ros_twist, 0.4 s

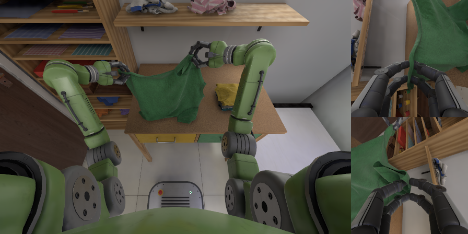R 632 -79 1183, 60 72 -35, 50 1 87, 0, tips 19 -9 145, 18 6 143, -18 5 143, -18 -5 143. L 610 241 1106, 72 -46 -52, -59 0 -81, 0, tips 19 9 146, 18 -6 145, -18 -8 146, -18 7 145. Base. Head 0 57. Camera 103 0 1502, 54 0 -84, 0 -100 0

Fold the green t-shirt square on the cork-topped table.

right_twist: {linear: {x: 0.080, y: 0.006, z: -0.052}, angular: {x: 0.00, y: 0.00, z: 0.00}}
right_gripper: {position: 0.000}
right_thumb: {thumb_x: 0.000, thumb_y: 0.000, thumb_z: 0.000}
right_index: {index_x: 0.000, index_y: 0.000, index_z: 0.000}
right_middle: {middle_x: 0.000, middle_y: 0.000, middle_z: 0.000}
right_ring: {ring_x: 0.000, ring_y: 0.000, ring_z: 0.000}
left_twist: {linear: {x: 0.077, y: 0.007, z: -0.048}, angular: {x: 0.02, y: -0.02, z: 0.05}}
left_gripper: {position: 0.001}
left_thumb: {thumb_x: 0.000, thumb_y: 0.000, thumb_z: 0.000}
left_index: {index_x: 0.000, index_y: 0.000, index_z: 0.000}
left_middle: {middle_x: 0.000, middle_y: 0.000, middle_z: 0.000}
left_ring: {ring_x: 0.000, ring_y: 0.000, ring_z: 0.000}
cmd_vel: {linear: {x: 0.000, y: 0.000}, angular: {z: 0.000}}
head: {pan: 0.00, tilt: 0.00}
